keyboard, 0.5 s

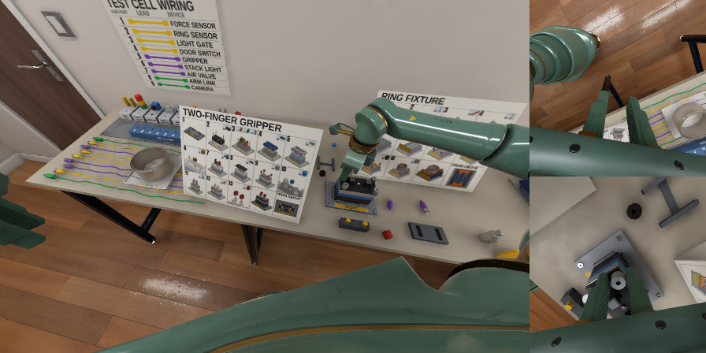R 261 453 356, 0 100 0, 54 0 84, 23. L -348 256 95, 0 100 0, -62 0 79, 25. Base. Camera 552, 0 80 61, 100 0 0

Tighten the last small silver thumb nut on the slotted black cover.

R> e22 x10
